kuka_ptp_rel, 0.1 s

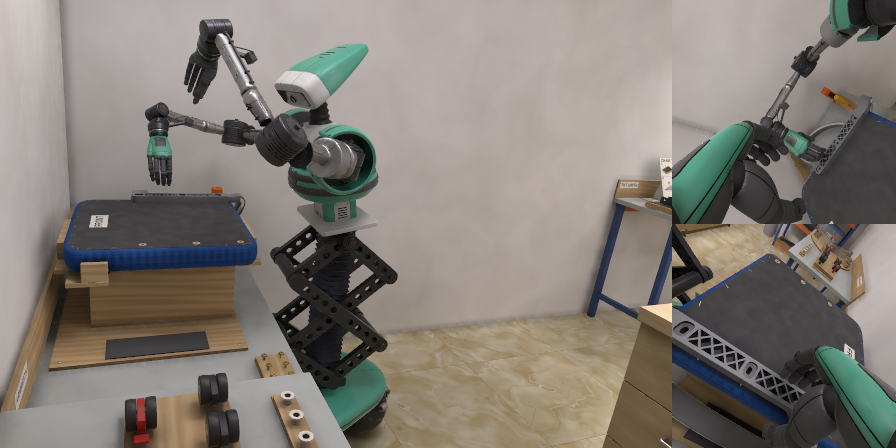R joints 84 56 -62 90 109 -89 -55, 507 -222 320, -5 -10 -99, 0 100 -10, 59, tips 15 10 124, 21 84 125, 4 84 125, -13 84 121, -28 87 109. L joints 114 39 -55 93 120 -85 -39, 441 46 615, 31 -20 -93, 22 97 -14, 57, tips 15 -11 124, 21 -83 125, 4 -82 125, -12 -83 122, -28 -85 109. Torso joints 202. Base. Camera 612 1533 739, -37 -88 -30, -93 35 10

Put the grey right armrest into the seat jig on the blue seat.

R: PTP_REL {A1 -0.08, A2 0.51, A3 -0.42, A4 -2.51, A5 -1.44, A6 -0.63, A7 -3.29}
R: GRIP(59.2)
L: PTP_REL {A1 -0.16, A2 0.07, A3 -0.03, A4 0.09, A5 -0.02, A6 0.08, A7 -0.06}
